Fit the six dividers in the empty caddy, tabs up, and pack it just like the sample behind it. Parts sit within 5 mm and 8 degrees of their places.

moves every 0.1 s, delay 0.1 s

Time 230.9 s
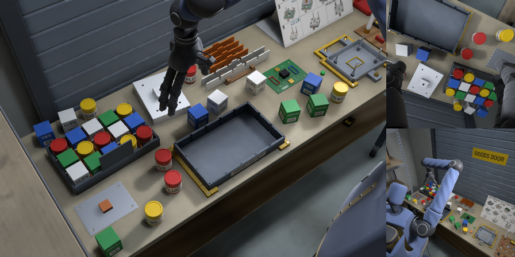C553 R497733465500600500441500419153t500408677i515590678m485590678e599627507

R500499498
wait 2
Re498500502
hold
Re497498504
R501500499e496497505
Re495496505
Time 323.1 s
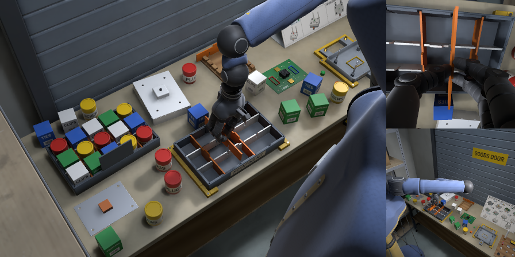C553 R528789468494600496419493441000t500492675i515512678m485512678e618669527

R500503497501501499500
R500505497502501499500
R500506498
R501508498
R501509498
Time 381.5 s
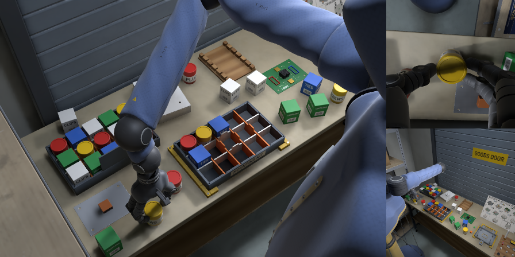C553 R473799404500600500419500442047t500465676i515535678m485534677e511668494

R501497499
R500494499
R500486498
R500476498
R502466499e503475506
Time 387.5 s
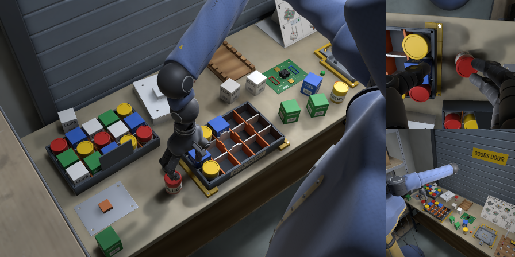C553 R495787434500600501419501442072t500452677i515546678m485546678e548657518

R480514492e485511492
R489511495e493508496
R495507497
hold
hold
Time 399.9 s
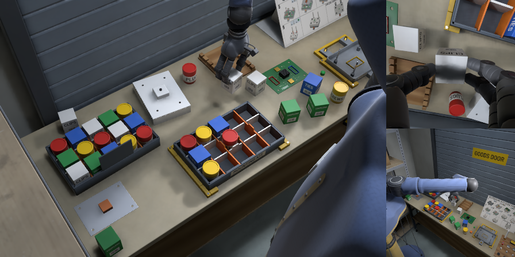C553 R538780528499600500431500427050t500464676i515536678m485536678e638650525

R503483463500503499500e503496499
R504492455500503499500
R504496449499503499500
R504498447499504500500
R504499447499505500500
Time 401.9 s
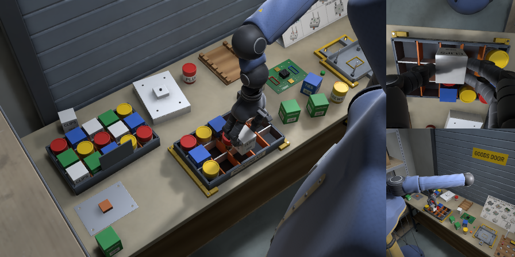C553 R543778459500600501419500442050t500464676i515536678m485536678e614652529

R500512499499500502500
R500517499499500502500
R501519499
R500520498
R500520498
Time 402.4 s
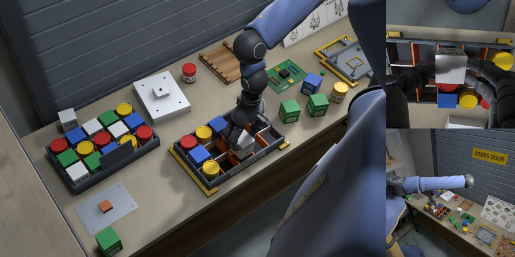C553 R543784459498600499419498442050t500464676i515536678m485536678e616656528

R500520499e501507500
R500519499
R501515499
R501509498
hold
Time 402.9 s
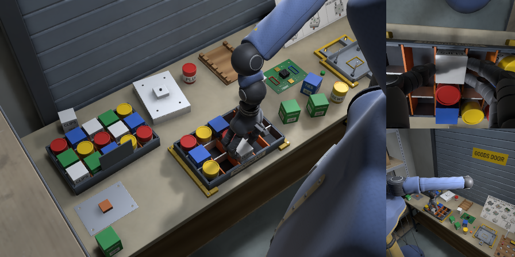C553 R543796459498600499419498442050t500464676i515536678m485536678e613661528

R500500499
R500499499
hold
Rt500506499i500495499m500494499
R500498498t500502500i500498500m500498500
Rt500499500i500501500m500501500
Rt500498500i500502500m500502500
Rt500497500i500503500m500503500
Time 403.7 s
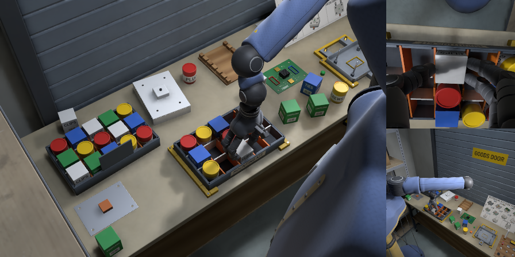C553 R543798459498600499419498442051t500463676i515536678m485536678e613662528

Rt500496500i500504500m500504500
Rt500495500i500505500m500505500
R500498499t500496500
Rt500497500
hold
R501495498
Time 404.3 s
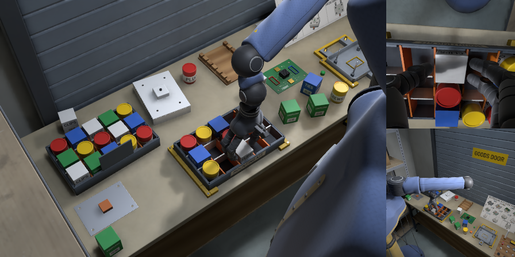C553 R543797459498600499419498442064t500456676i515543678m485543678e613662528

R500490498
R496484499
R491479501t500496500i500504500m500504500
R483477502501501500500
R474478504i500503500e482486502
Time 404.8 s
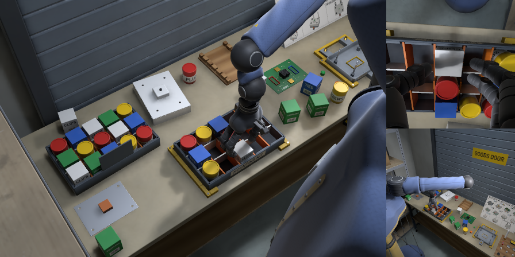C553 R541791459497600499419498442066t500455676i515544678m485544678e613659528

R463482507501502500500
R454488509501502500500
R449494510501502500500
R447497511501502500500e460496498
R447498512501502501500e460495497
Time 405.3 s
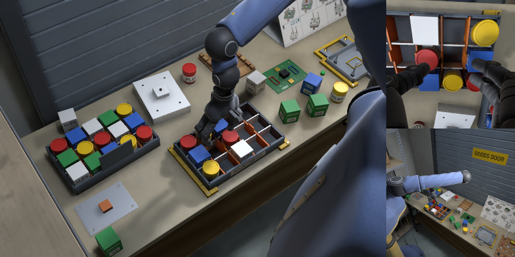C553 R520784464497600501417498444072t500452676i515546678m485546678e596654529

R446498511502502501500
R447498511502502501500
R446497511501502501500
R447499511501502501500e464499492
R447499511501502501500e462498490
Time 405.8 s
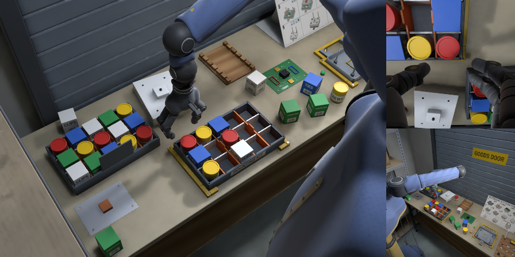C553 R491784471497600503415499448072t500452676i515546678m485546678e573653526

R445498511502502501500
R446499511502502501500
R446497511e465502487
R447498511501502501500e463501485
R447499511502502502500e461500483
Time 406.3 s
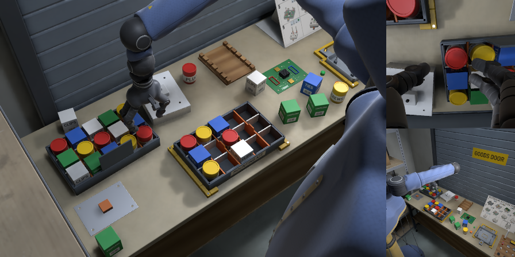C553 R464784478497600504413500451072t500452676i515546678m485546678e551653519

R447500511502502501500
R446496511502502501500
R446498511502502501500
R447499511502502502500e459505475
R447499511502502502500
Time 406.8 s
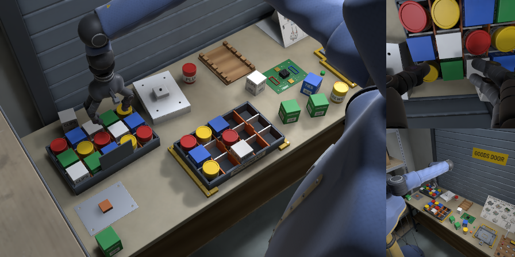C553 R431784485497600506411500454072t500452676i515546678m485546678e529654508

R447500512502502501500
R449505511502502501500
R453509510502502501500
R460513508
R470514506502501502500
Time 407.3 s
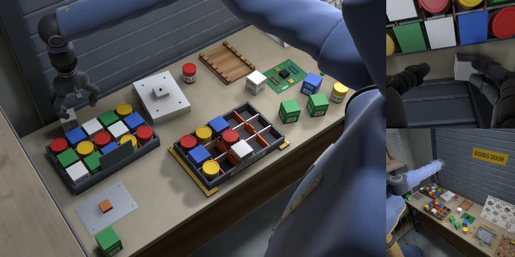C553 R403787492497600507409500458072t500452676i515546678m485546678e507658491

R480513504502501502500
R489510503502501501500
R495506501
hold
hold
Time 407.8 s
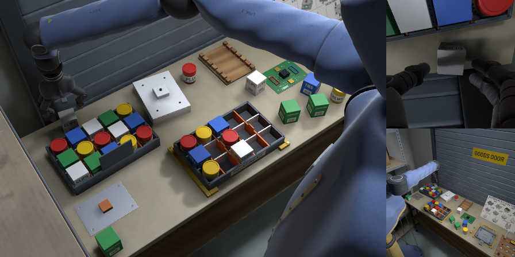C553 R392793494496600509409500459072t500452676i515546678m485546678e497665480

hold
hold
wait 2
R502499499
hold
hold
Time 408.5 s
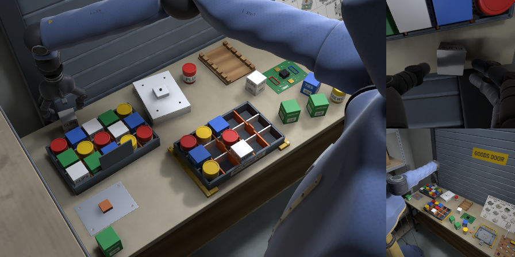C553 R393794494496599510409500459072t500452676i515546678m485546678e498665480

R501497498
R501491498e496496496
R501483498
R501475499
R501472499
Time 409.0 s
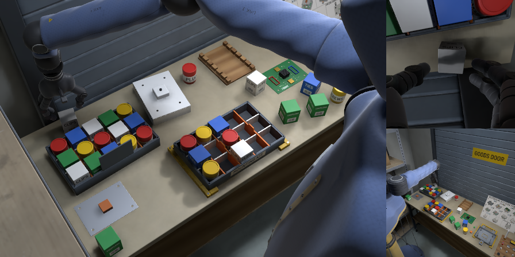C553 R393791494496599510409500459072t500452676i515546678m485546678e498662481

R501472498
R501472498
R501475499
R500480499
R500487499
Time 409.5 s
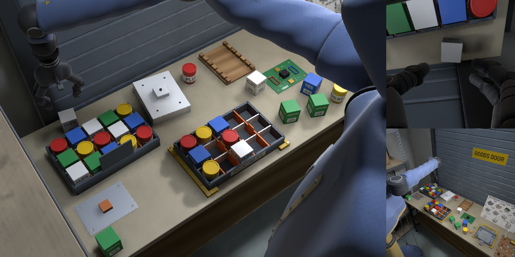C553 R393777494496599510409500459072t500452676i515546678m485546678e500654485

hold
hold
hold
R501501498
R501505498
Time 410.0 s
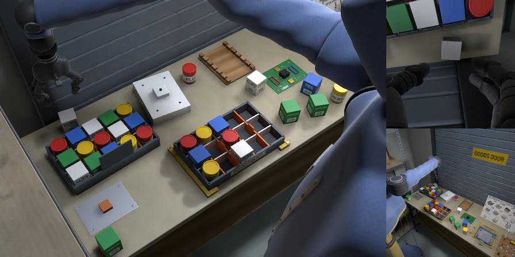C553 R393774494496599510409500459072t500452676i515546678m485546678e500652485

R501512499
R501519499e492513491
R500525498
R499527498
R501527498
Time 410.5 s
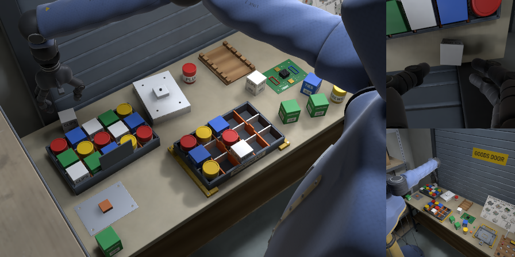C553 R392784494496599509409500459072t500452676i515546678m485546678e499657483

R501522498
R501514499
R501507498
R501501498
hold
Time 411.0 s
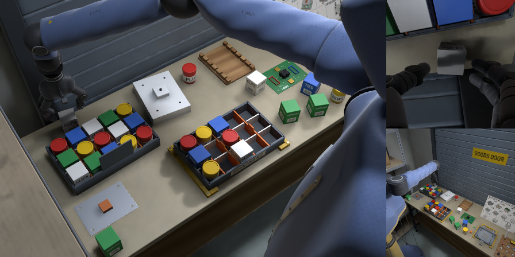C553 R392794494496599509409500459072t500452676i515546678m485546678e497664480

hold
R500491499
R501483499
R501475499
R501472498
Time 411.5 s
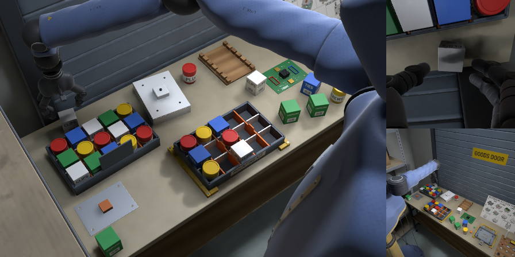C553 R393789494496599510409500459072t500452676i515546678m485546678e498663481

R501471498
R501472498
R500475498e497488497
R501480498e496489496
R501488499
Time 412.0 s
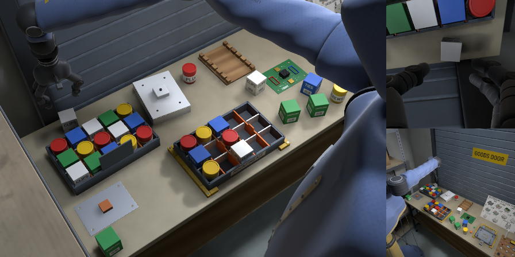C553 R392776494496599510409500459072t500452676i515546678m485546678e500654484

R501495498
hold
hold
R501501499
R501505499
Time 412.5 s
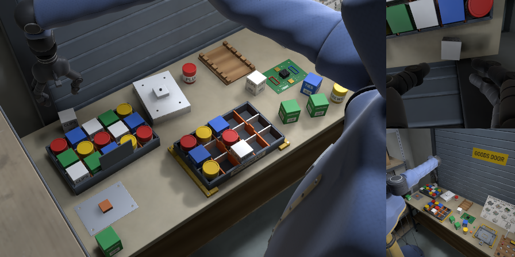C553 R392774494496599510409500459072t500452676i515546678m485546678e500652484

R501512498
R501519498
R500525498
R500528498
R501527498
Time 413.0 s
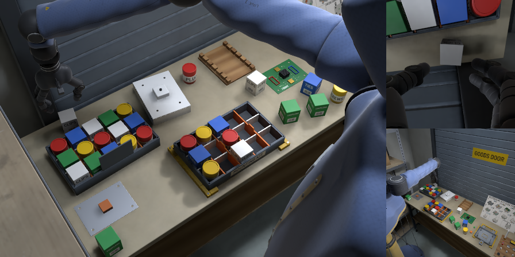C553 R392784494496599509409500459072t500452676i515546678m485546678e499657483

R501522499
R501514499
R501507498
hold
hold
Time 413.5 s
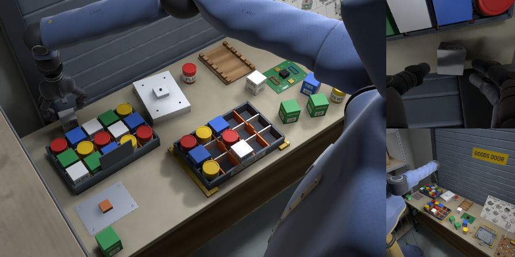C553 R393794494496599509409500459072t500452676i515546678m485546678e497665480

hold
R501491499
R501483499
R501476499
R501472498e498485500
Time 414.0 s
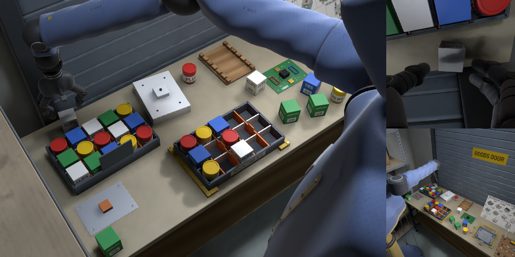C553 R393789494496599510409500459072t500452676i515546678m485546678e498663481

R501470498
R501471497
R501475498
R500480499
R500488499
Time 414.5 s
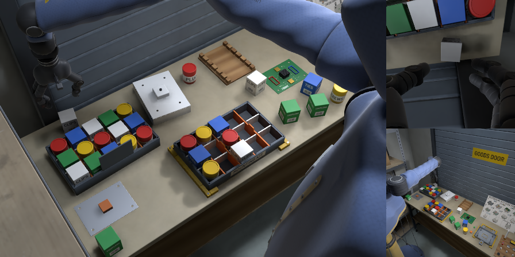C553 R393775494496599510409500459072t500452676i515546678m485546678e500654484

hold
R501499498
hold
hold
R501501499
R501505499
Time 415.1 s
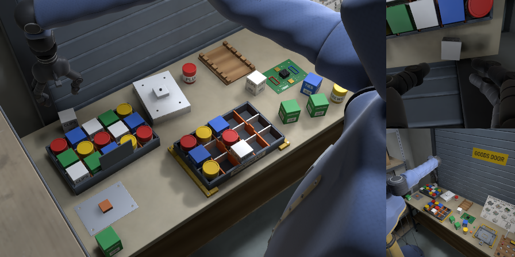C553 R393774494496599510409500459072t500452676i515546678m485546678e500652484

R501512498
R500519498
R500525499
R500528499
R501527498e493519489
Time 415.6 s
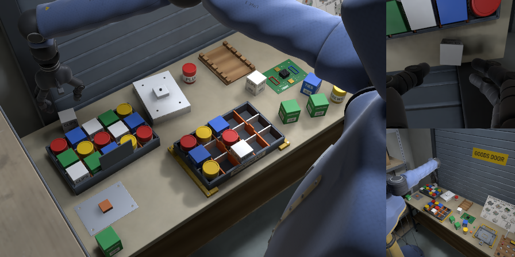C553 R392782494496599509409500459072t500452676i515546678m485546678e499658483

R501522498
R501514499
R501507499
R501501499
R501499498
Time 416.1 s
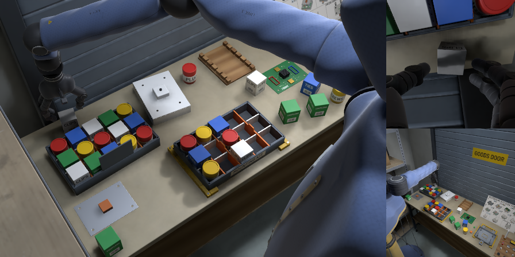C553 R392794494496599509409500459072t500452676i515546678m485546678e497664480

hold
hold
Rt500504500i500497500m500497500
R501501498t500503500i500498500
R501503498i500497500m500497500
R501504497t500503500i500497500m500497500
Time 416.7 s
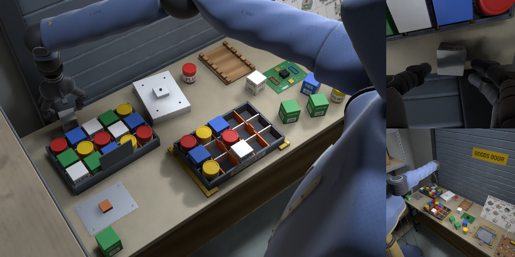C553 R393794494496599509409500459068t500455676i515545678m485544678e497665480

R501504497t500500501i500499500m500499500
R501504497t500501500
R501504497
R501504498
R501504498t500504500i500496500m500496500
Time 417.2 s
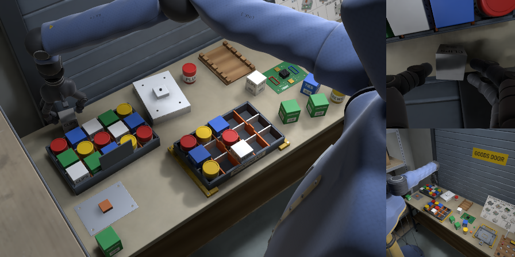C553 R393797493496599509409500459065t500456676i515543678m485543678e497667479

R500504498t500512500i500488500m500488500
R500503498i500488500m500488500
R501501499t500501500i500499500m500498500
Rt500502499i500500499m500499499
Rt500507498i500497498m500496498
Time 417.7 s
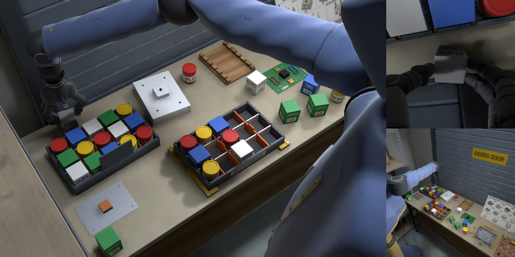C553 R392799493496599509409500459053t500462677i515537678m485537679e496668478

Rt500509498i500494498m500494498
Ri500494499
Rt500509498i500493499m500492499
R501498498
R501495498
R501491498i500493499
R501482499
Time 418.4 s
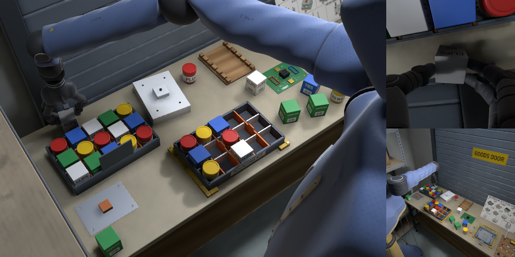C553 R393799493496599510409500459050t500463676i515536677m485536678e497668479

R501474498
R502465499
R506460499e504478507
R512459499e511476513
R520465499e516478517
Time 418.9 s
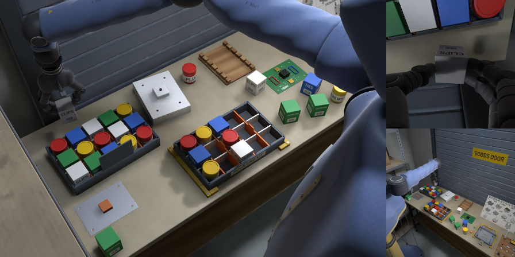C553 R394783494495599510409500459050t500463676i515536678m485536678e500659484

R530475501499499499500
R538482502499498500500
R547491502500498500500
R552496502500498499500
R554499501e540497529
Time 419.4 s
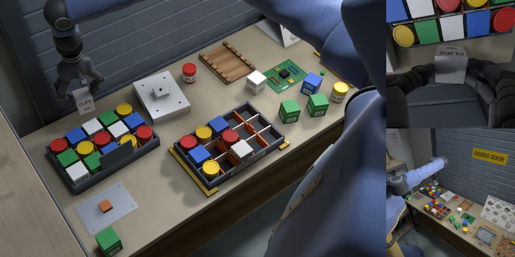C553 R413773495494599510410499457050t500463676i515536678m485536678e517649500

R554499502499498499500e541497526
R555499502e542497525
R555499502500498499500e543499523
R554500502500498499500e543498521
R555502502499498499500
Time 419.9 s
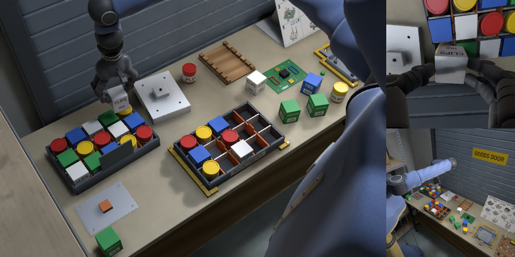C553 R442773497494599510411500453050t500463676i515536678m485536678e541645515

R553497503499498499500
R554499502500498499500
R554499502500498499500e547499514
R554499501499498499500e547499512
R554498502500498499500e550500511
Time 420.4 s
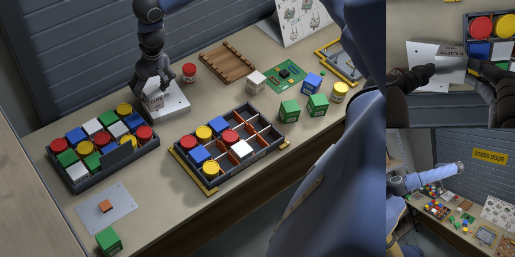C553 R472773499494599509413500450050t500463676i515536678m485536678e567645524

R553498502500498500500e551500509
R554500502500498499500
R554499502500498499500
R554499502
R554499502499498499500
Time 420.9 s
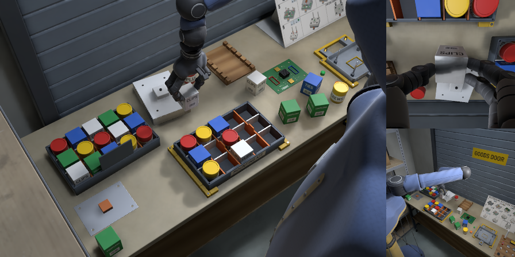C553 R501773501494599510415500447050t500463676i515536678m485536678e596645529

R553499502500498499500
R553499502500498500500e557502495
R553500502500498500500
R552501502500498500500
R549504502500498499500
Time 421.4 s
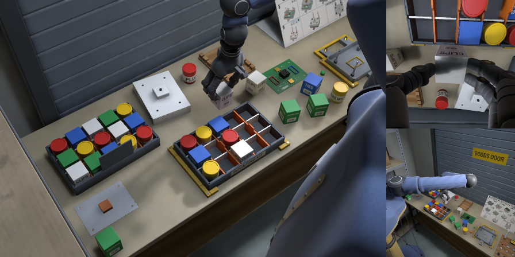C553 R530773502493599509417500444050t500463676i515536678m485536678e627647527

R543506501
R534507501500499499500
R525506500
R515505500
R508503499
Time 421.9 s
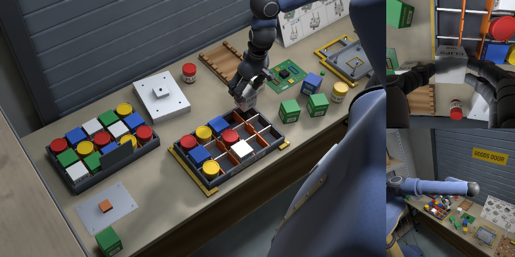C553 R549777504494599509419500442050t500463676i515536678m485536678e650651521

R503501499
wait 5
R500498498
hold
hold
hold
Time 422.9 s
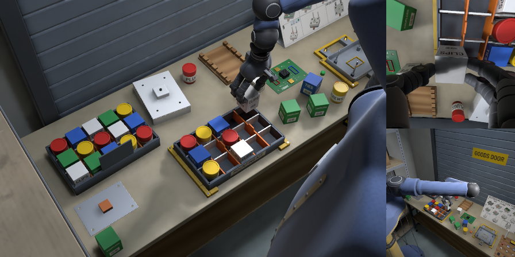C553 R551778504494599509419500442050t500463676i515536678m485536678e652652520

R500505498500499501500
R501512499
R501517499
R501518498
R500519498
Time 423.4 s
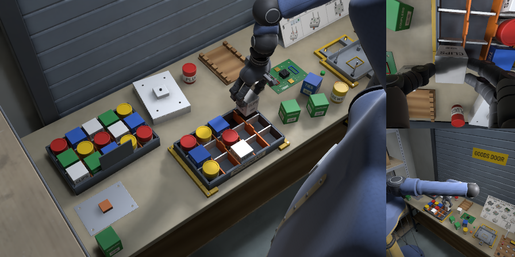C553 R551783504494599508419500441050t500463676i515536678m485536678e651653520

R501519499
R500519499e494503502
R500519498e493501503
R500515499
R501509499
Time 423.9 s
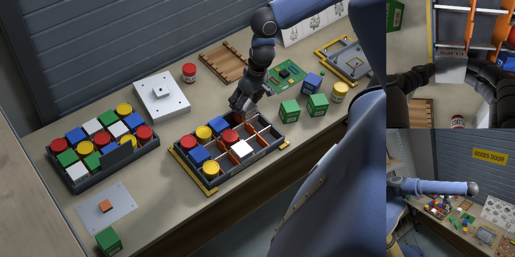C553 R551796504494599508419500441050t500463676i515536678m485536678e646654522

R501503498
hold
hold
Rt500505499i500497500m500496499
R500497499t500501500i500499500m500499500
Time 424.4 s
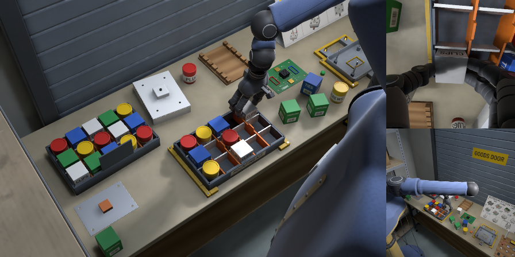C553 R551798504494599508419500441050t500463676i515536678m485536678e645655522

Rt500498500i500501500m500502500
Rt500497500i500503500m500503500
Rt500496500i500504500m500504500
Rt500495500i500506500m500506500
Rt500495500
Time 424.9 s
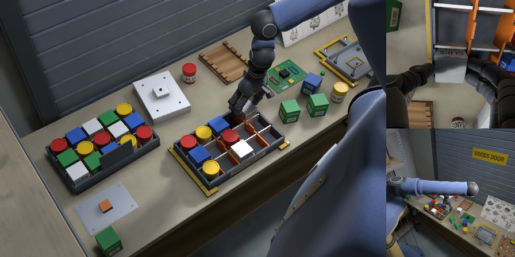C553 R551798504494599508419500441058t500459676i515539678m485540678e646655522

R500498498i500503500m500503500
R500495498
R501492498500501500500
R503486499500502500500
R507480499500503499500t500497500i500504500m500503500
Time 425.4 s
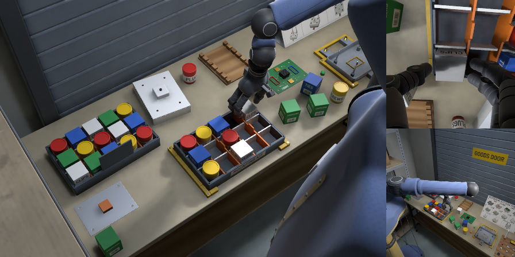C553 R551796504494599508419500442065t500455676i515543678m485543678e646655522

R514477499499505499500
R522478499498507499500i500503500m500503500
R532482500498509498500
R539487501497510498500
R545495501497510498500
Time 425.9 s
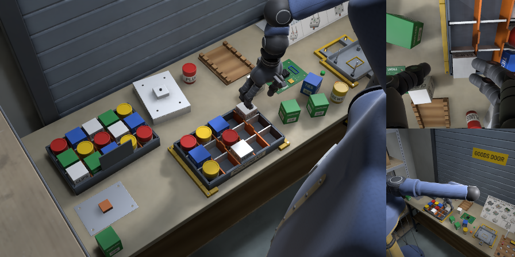C553 R563785504496600506412500452071t500453676i515546678m485546678e660654517

R548503502497511498500
R544509501497510499500
R537513501498509499500e532504479
R528514501498508499500e520505485
R519512500498506499500
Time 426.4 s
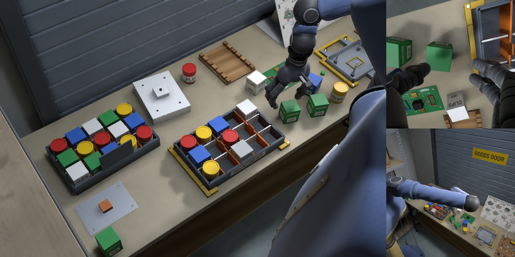C553 R586789505499600501405500469071t500453676i515546678m485546678e682655505

R512509499499504499500
R506506499
R502502499
hold
hold
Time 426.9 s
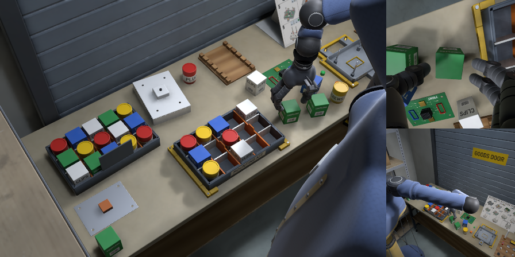C553 R590794506500600500403500474071t500453676i515546678m485546678e685655502

R500500499t500501500i500499500m500499500
R500501500t500505500i500496500m500496500
R501502500t500501500i500499500m500499500
R501503500t500505500i500496500m500496500
R501503500t500500501i500499500m500499500
R501503500e498497502
